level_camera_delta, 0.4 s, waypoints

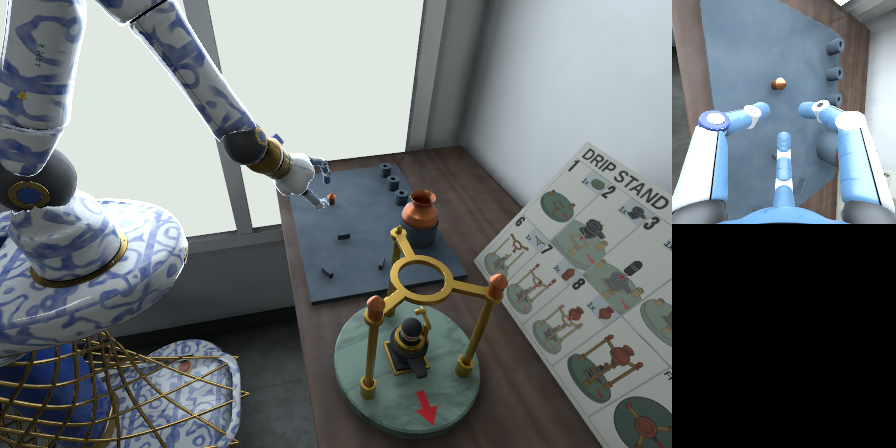R -42 484 695, 45 74 50, 89 -34 -31, 39, tips 0 -27 146, 24 14 146, -24 14 147. Base. Camera 574, -1 64 77, 100 1 0

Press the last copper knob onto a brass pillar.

R507520535501494500501t500500500i500500500m500500500 B500500500
